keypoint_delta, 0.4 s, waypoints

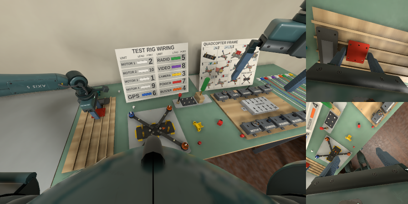R 285 160 222, 1 100 0, 90 -1 -43, 110. L -300 449 334, 0 100 1, 20 1 -98, 65. Base. Head 0 48. Camera 475, 0 74 67, 100 0 0

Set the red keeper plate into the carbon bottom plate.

R500500500 L500498500496500518504501482 B500500500
